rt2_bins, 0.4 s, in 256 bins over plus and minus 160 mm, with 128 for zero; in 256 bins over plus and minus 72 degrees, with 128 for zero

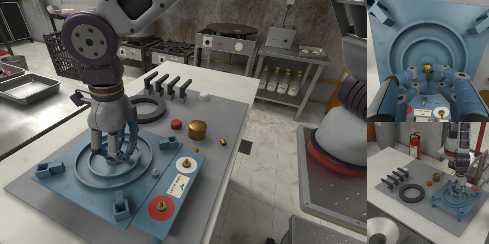R 805 322 90, 0 1 -100, 12 -99 -1, 15, tips 18 -16 146, 18 15 147, -18 9 144, -18 -6 143. Base. Camera 553 557 417, 31 -74 -59, -91 -41 4

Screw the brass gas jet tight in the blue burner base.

0 135 118 128 129 127 213 216 128 126 128 128 129 128 128 131 128 128 125 128 128 128 128
